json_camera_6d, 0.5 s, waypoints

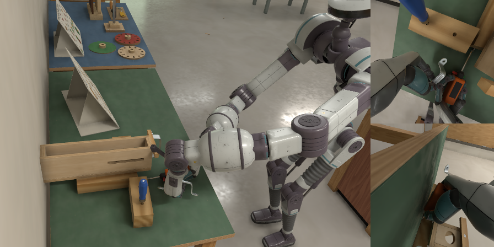R -63 218 1468, -95 32 -2, 22 59 -78, 36, tips 27 30 154, 30 87 155, 5 85 154. L -21 231 1370, 25 8 96, 24 -97 2, 1, tips 22 -47 153, 29 -69 155, 5 -69 154. Base. Camera 1888, 13 -79 -60
{"right": {"position": [-0.063, 0.218, 1.468], "rotation": [0.235, 0.742, 0.628, 0.216, 0.590, -0.778], "gripper": 0.036, "thumb": [0.027, 0.030, 0.154], "index": [0.030, 0.087, 0.155], "middle": [0.005, 0.085, 0.154]}, "left": {"position": [-0.021, 0.231, 1.370], "rotation": [-0.938, -0.227, 0.262, 0.240, -0.971, 0.017], "gripper": 0.001, "thumb": [0.022, -0.047, 0.153], "index": [0.029, -0.069, 0.155], "middle": [0.005, -0.069, 0.154]}, "base": [0.000, 0.000, 0.000]}

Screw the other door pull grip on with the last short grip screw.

{"right": {"position": [-0.066, 0.218, 1.470], "rotation": [0.241, 0.739, 0.629, 0.211, 0.593, -0.777], "gripper": 0.020, "thumb": [0.028, 0.058, 0.146], "index": [0.030, 0.069, 0.150], "middle": [0.006, 0.080, 0.153]}, "left": {"position": [-0.022, 0.231, 1.370], "rotation": [-0.938, -0.227, 0.263, 0.240, -0.971, 0.018], "gripper": 0.000, "thumb": [0.024, -0.070, 0.144], "index": [0.029, -0.054, 0.149], "middle": [0.006, -0.060, 0.150]}, "base": [0.000, 0.000, 0.000]}
